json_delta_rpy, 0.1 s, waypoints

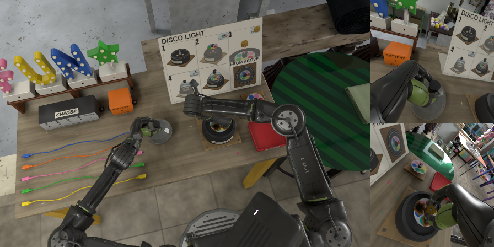R 504 -56 94, 1 0 -100, -4 -100 0, 17, tips 16 32 124, 24 63 125, 6 64 125, -10 40 64, -21 39 58. L 544 193 93, 22 -76 -61, -96 -28 0, 10, tips 15 -29 124, 15 -63 126, 6 -45 63, -10 -43 56, -22 -42 51. Base. Camera 81 135 1084, 41 -5 -91, -21 -98 -4

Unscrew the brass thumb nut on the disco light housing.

{"right": {"position": {"x": -0.2, "y": -0.5, "z": 0.7}, "rotation": {"roll": -0.1, "pitch": -0.2, "yaw": 29.6}, "grip": 0.02, "thumb": {"thumb_x": 1.3, "thumb_y": 18.3, "thumb_z": -6.1}, "index": {"index_x": -2.1, "index_y": -11.5, "index_z": -3.5}, "middle": {"middle_x": -0.1, "middle_y": -9.9, "middle_z": -3.6}, "ring": {"ring_x": 0.0, "ring_y": -0.1, "ring_z": -3.9}, "little": {"little_x": 1.0, "little_y": 0.0, "little_z": -2.3}}, "left": {"position": {"x": -0.6, "y": -0.3, "z": 0.1}, "grip": 0.00, "thumb": {"thumb_x": 0.7, "thumb_y": -10.9, "thumb_z": -3.0}, "index": {"index_x": 1.5, "index_y": 11.5, "index_z": -3.3}, "middle": {"middle_x": -0.1, "middle_y": -0.1, "middle_z": 0.0}, "ring": {"ring_x": -0.1, "ring_y": -0.3, "ring_z": -0.3}, "little": {"little_x": 0.4, "little_y": 0.0, "little_z": 0.1}}, "base": {"forward": -0.1, "left": 0.2, "turn_left": 0.0}}
